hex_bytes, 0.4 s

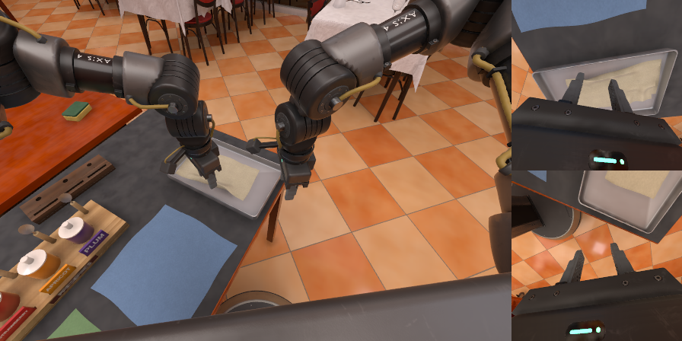R 79 444 291, 0 100 0, -11 0 99, 49. L -136 486 345, 0 100 1, -63 0 77, 46. Base. Head -7 53. Camera 585, 0 80 61, 100 0 0

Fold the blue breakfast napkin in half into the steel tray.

7A17338787FD80266B8D197C48476C801801A11953800800800800800
